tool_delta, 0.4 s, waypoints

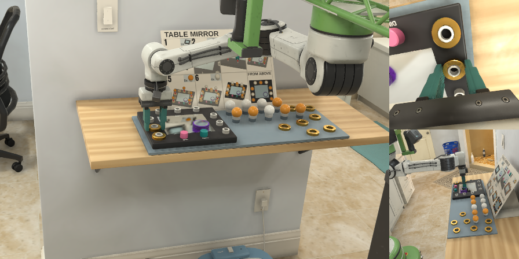R -88 685 1522, 0 100 0, -96 0 -29, 40. Base. Camera 730, 2 41 91, 100 -5 0

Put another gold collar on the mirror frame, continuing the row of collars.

R500499494500500500510 B500500500
